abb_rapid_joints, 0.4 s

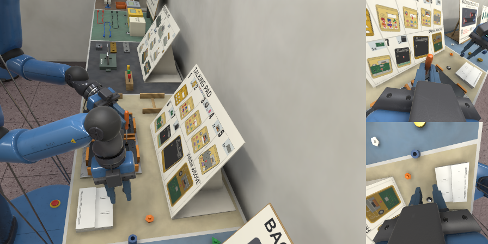R joints 22 -6 127 0 -112 70, 382 -338 79, 14 -6 -99, -99 3 -15, 29. L joints -38 -20 120 14 -31 -15, 406 -79 123, 65 -68 -34, -72 -69 -1, 13. Torso joints 669. Base. Camera 366 -817 667, 25 77 -58, 97 -22 12
T_ROB_R: MoveAbsJ [22.1,-6.0,126.8,0.0,-111.9,69.6], vmax, fine, tool0;
T_ROB_R: g_MoveTo 28.8;
T_ROB_L: MoveAbsJ [-38.5,-19.9,120.1,13.8,-31.2,-14.8], vmax, fine, tool0;
T_ROB_L: g_MoveTo 13.1;
Set_torso [669.0];
Set_base [0.0,0.0,0.0];

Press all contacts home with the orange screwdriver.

T_ROB_L: MoveAbsJ [-37.3,-20.5,120.7,15.8,-31.4,-16.9], vmax, fine, tool0;
T_ROB_L: g_MoveTo 0.0;
Set_base [-0.1,0.0,0.0];
